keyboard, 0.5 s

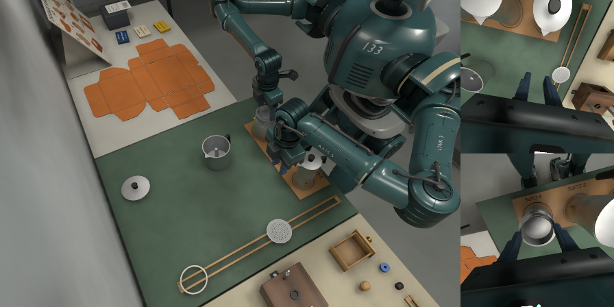R 125 769 723, 8 100 5, 48 0 -88, 65. L 137 712 460, 0 100 0, 46 0 -89, 26. Base. Camera 1674, 0 82 58, 100 0 0

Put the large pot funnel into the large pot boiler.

R> d1 f5 w1 k2 j3 x8
